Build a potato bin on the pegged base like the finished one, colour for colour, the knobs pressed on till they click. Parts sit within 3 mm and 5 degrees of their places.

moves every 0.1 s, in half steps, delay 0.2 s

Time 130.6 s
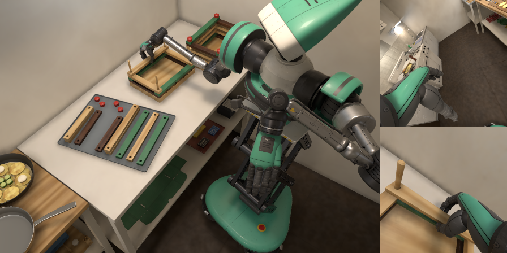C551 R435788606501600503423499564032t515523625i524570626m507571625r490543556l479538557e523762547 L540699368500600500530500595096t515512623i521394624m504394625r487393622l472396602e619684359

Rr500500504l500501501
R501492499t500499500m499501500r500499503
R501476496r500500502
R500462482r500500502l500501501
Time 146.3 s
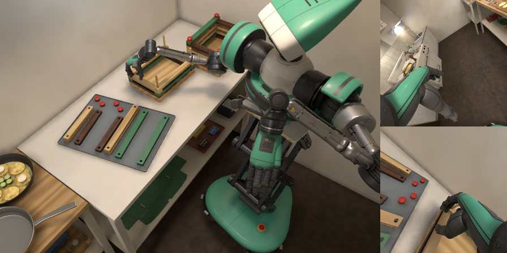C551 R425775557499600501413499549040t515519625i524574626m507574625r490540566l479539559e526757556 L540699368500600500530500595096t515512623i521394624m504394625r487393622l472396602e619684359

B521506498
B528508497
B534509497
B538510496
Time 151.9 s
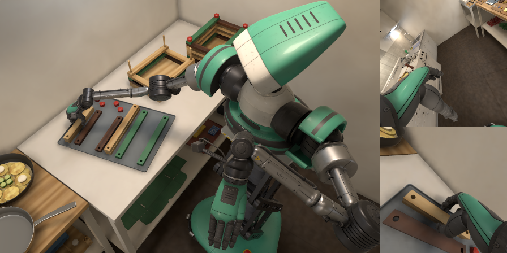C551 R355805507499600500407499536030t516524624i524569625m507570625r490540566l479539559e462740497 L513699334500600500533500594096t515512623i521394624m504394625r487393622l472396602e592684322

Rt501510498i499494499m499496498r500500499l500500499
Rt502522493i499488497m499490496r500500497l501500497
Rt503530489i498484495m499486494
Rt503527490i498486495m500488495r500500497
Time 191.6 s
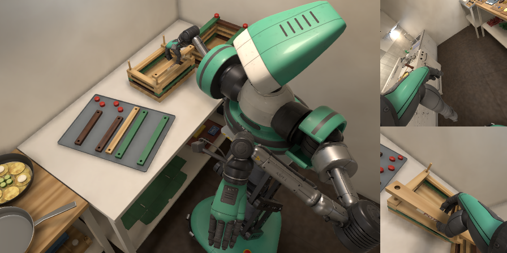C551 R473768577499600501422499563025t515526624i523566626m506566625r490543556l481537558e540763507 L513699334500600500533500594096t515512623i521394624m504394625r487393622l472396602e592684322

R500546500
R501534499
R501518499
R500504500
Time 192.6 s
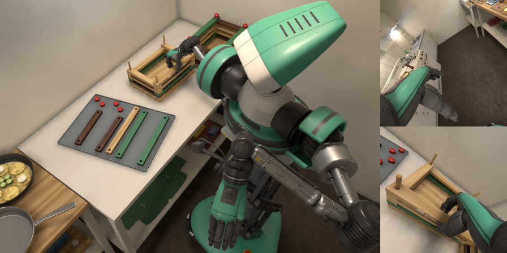C551 R473779577499600501422499563026t515525624i523566626m506566625r490543556l480536558e541765503 L514699334500600500533500594096t515512623i521394624m504394625r487393622l472396602e592684322

Rt500498500i500502500m500502500
Rt500498500i500503500m500503500l501500500
Rt500494500i500507500m500506500r500499502
Rt500496500r500497503l500501501
Rm500504500r500499505
R500494500r500499504
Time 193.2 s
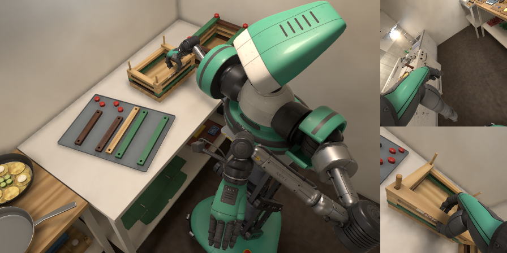C551 R473779577499600501422499563033t515522624i524570626m506570625r490543556l480537558e541765503 L514699334500600500533500594096t515512623i521394624m504394625r487393622l472396602e592684322

R497478497r500499507l500501501
R491462489r500499505
R468452463500496500500r500500504
R447452436500492500500r500500502
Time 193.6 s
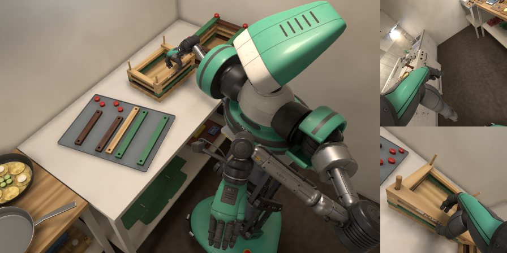C551 R473777576499600501422499563040t515519624i524575626m506574625r490541561l479538559e541765503 L514699334500600500533500594096t515512623i521394624m504394625r487393622l472396602e592684322

R433458418500490500500l500501500
R426464409499490499500
R423472406499488499500
R423486406500488500500
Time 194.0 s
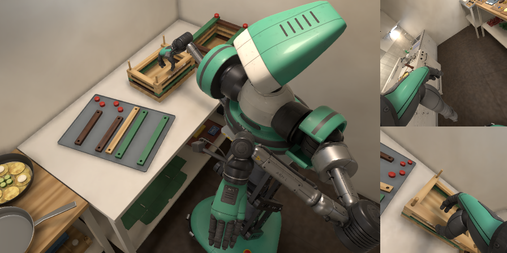C551 R463768564499600502419498559040t515519624i524575626m506574625r490540566l479539559e537765505 L514699334500600500533500594096t515512623i521394624m504394625r487393622l472396602e592684322

R424514408500488500500
R427540410499490501500
R430556413497490500500
R430560413499490501500
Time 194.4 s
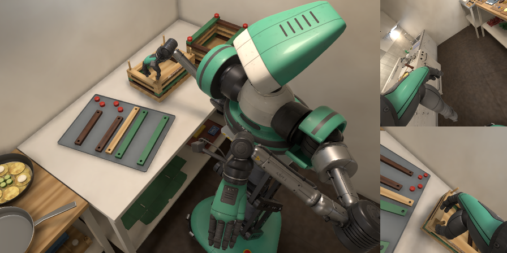C551 R444767541500600501414499551040t515519624i524575626m506574625r490540566l479539559e528768503 L513699334500600500533500594096t515512623i521394624m504394625r487393622l472396602e592684322

R432560414500488500500
R432560414500490500500
R431558416499490501500e481498515
R432558417499490501500e483484558
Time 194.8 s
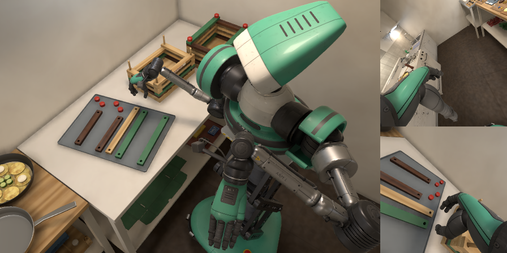C551 R431779525500600501411500545040t515519624i524575626m506574625r490540566l479539559e525770498 L513699334500600500533500594096t515512623i521394624m504394625r487393622l472396602e592684322

R439558424500490500500e474486547
R447550433500492500500e466496507
R459536450499494501500e471502490
R473522467
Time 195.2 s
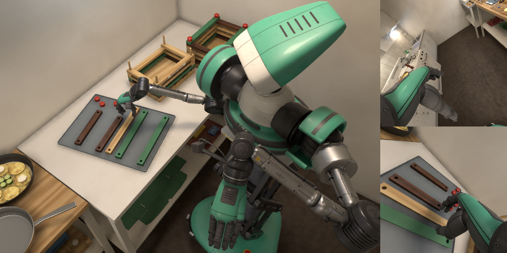C551 R415793505501600500407500538040t515519624i524575626m506574625r490540566l479539559e518768503 L514699334500600500533500594096t515512623i521394624m504394625r487393622l472396602e592684322

R488510484
hold
hold
hold
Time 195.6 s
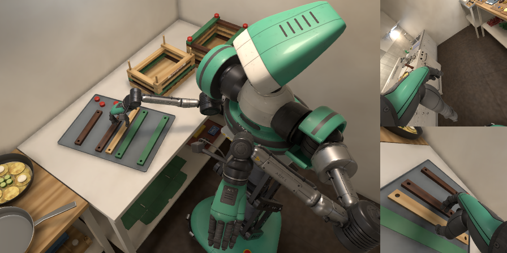C551 R410798499500600500407500536040t515519624i524575626m506574625r490540566l479539559e515769501 L513699333500600500533500594096t515512623i521394624m504394625r487393622l472396602e592684322

hold
hold
R501506501
R504512501
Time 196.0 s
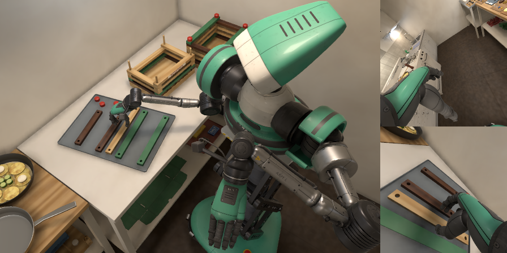C551 R410798499500600500407500536040t515519624i524575626m506574625r490540566l479539559e515769501 L513699334500600500533500594096t515512623i521394624m504394625r487393622l472396602e592684322

R506520503501500501500
R504528501e511496512
R503536500e507492525
R501536501e505494518
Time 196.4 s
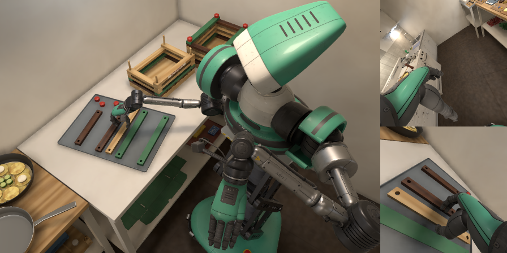C551 R411802499499600500407499536040t515519624i524575626m506574625r490540566l479539559e517769502 L514699334500600500533500594096t515512623i521394624m504394625r487393622l472396602e592684322

R500522503
R500506500
hold
hold
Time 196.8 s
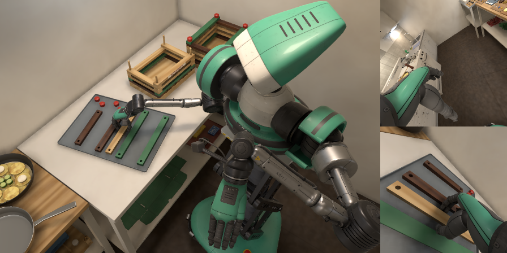C551 R411807499499600500407499536040t515519624i524575626m506574625r490540566l479539559e518768504 L514699334500600500533500594096t515512623i521394624m504394625r487393622l472396602e592684322

R501500499t500502500i500496500m501498500
R504502498t500504500i500495500m500495500
Rt500504500m500495500
R501504499m500499500
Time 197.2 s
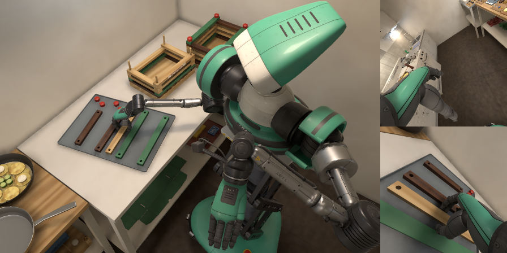C551 R412807499499600500407499536036t515521624i524572626m506572625r490540566l479539559e518768504 L513699334500600500533500594096t515512623i521394624m504394625r487393622l472396602e592684322

R500506500t501513497i499493498m500495498r500500498l500500498
R500508500t502522494i499488497m500490496r500500497l501500497
Rt502521494i499488497r500500497
Rt501511498i500493499m500495499r500500497l501501497
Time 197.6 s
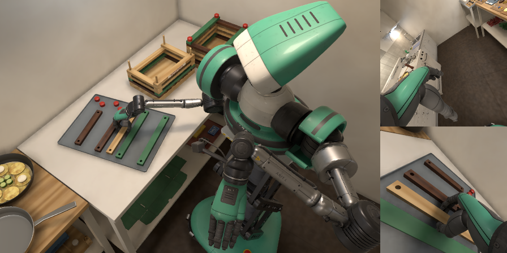C551 R412808499499600500407499536027t515527623i523568625m506569624r490540565l478539558e518768504 L514699334500600500533500594096t515512623i521394624m504394625r487393622l472396602e592684322

Rt501507499i500495499m500497500r500500497
Rt501505499i500496499m500498500l500500498
Rt501507499i499495499m500497499r500500497l500500498
Rt502518495i498490497m499492497r500501498l500500498
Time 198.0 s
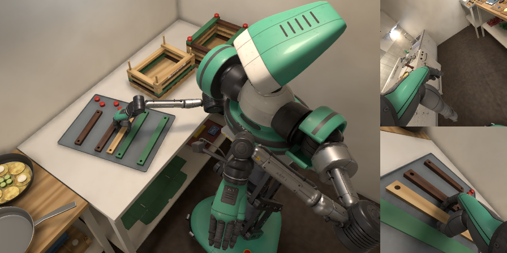C551 R412808499499600500407499536026t515527624i524567625m507568625r490540561l479540555e518768504 L514699334500600500533500594096t515512623i521394624m504394625r487393622l472396602e592684322

Rt503529490i498485496m499487495r500501498l500501498
Rt503530488i498484495m499486495r500501498
Rt504530488i498483495m499485495l500501498
Rt503529489r500501498
Rt503525491i498485496m500488496l500501499
Rt502523492i499486496m500489496r499501499
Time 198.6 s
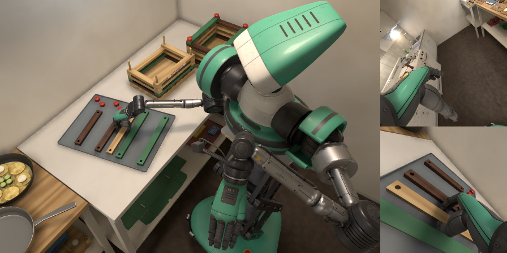C551 R412808499499600500407499536024t515528624i523567625m506567624r490541558l478541552e518768504 L514699334500600500533500594096t515512623i521394624m504394625r487393622l472396602e592684322

Rt502520494i499489497m500491497r499501499
Rt501517495i499490497m500492497
Rt501514496i499491498m500493498r500501499
R500500500t501512496i499492498m500494498
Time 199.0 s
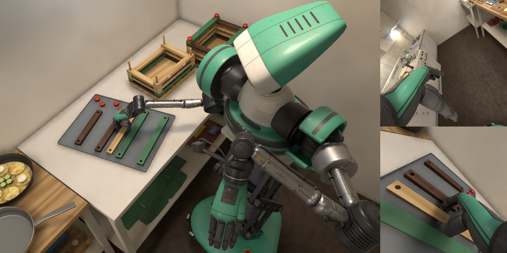C551 R412808499499600500407499536024t515528624i524567625m506567625r490542556l478542551e518768504 L514699334500600500533500594096t515512623i521394624m504394625r487393622l472396602e592684322

R501486501t501514496
R500464503t502518495i499490497m499493497
R500432508t502522493i499488497m499490497
R501408517500502500500t503524492m499490496
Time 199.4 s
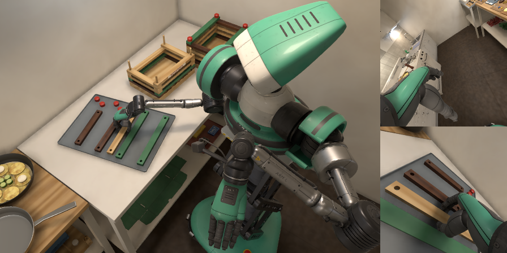C551 R412806499499600500407499536025t515527624i524567625m507567625r490543556l478542551e518768505 L513699334500600500533500594096t515512623i521394624m504394625r487393622l472396602e592684322

R504394525t503525492i498487496m500489496
R506388532500502500500t503524492
R506384535e462482530
R506388541499504499500t502522494i499488497m499490497e458478532
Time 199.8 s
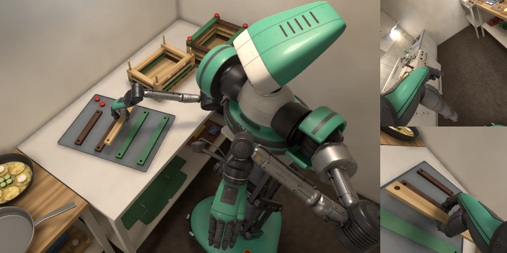C551 R412789502499600500407499537024t515527624i524566625m506567625r490543556l478542551e515767507 L513699334500600500533500594096t515512623i521394624m504394625r487393622l472396602e592684322

R509408559500506497500t502520494i499489497m499491497
R513432581501506499500t502519494i499490497m499492497
R518464602500508500500t502516495i499491497m500493497
R520486615500510500500t502514496i499492498m500494498
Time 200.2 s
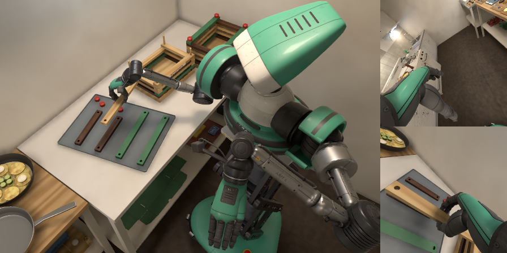C551 R414765514500600500408499540025t515527624i524567625m506567625r490543556l478542551e507762515 L513699334500600500533500594096t515512623i521394624m504394625r487393622l472396602e592684322

R520498618500510500500
R519498617501508501500t502518495i499491497m500492497
R520498618503510500500t502519495i498490497
R520496618501510499500
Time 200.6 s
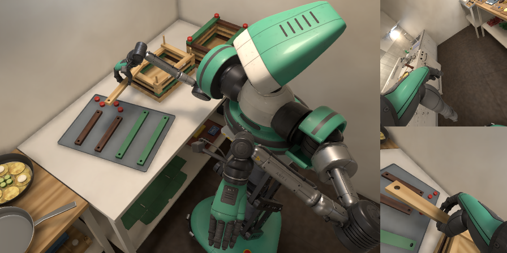C551 R418762539499600500411499546025t515527624i524567625m506567625r490543556l478542551e510760518 L514699334500600500533500594096t515512623i521394624m504394625r487393622l472396602e592684322

R522496616500510500500t502520494i498489497m499491497
R520496615501510501500
R519498617501510501500
R519498617503510500500e493468534
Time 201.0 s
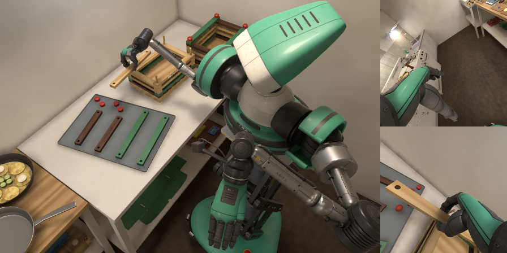C551 R422761561500600500414500551025t515527624i523567625m507567625r490543556l478542551e509757522 L513699334500600500533500594096t515512623i521394624m504394625r487393622l472396602e592684322

R520498618503510500500e491462537
R520498615503510500500
R518500608501508501500
R516502595501508501500
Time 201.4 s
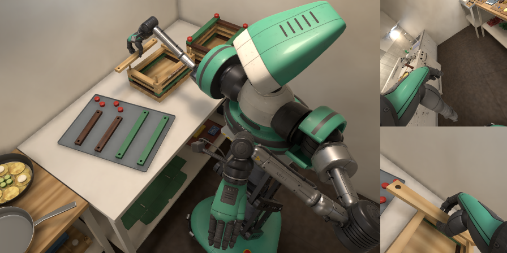C551 R427761590500600501419499558025t515527624i523567625m506567625r490543556l478542551e506748531 L513699334500600500533500594096t515512623i521394624m504394625r487393622l472396602e592684322

R512504570503506500500
R508506545503504500500
R503504521
R500500506
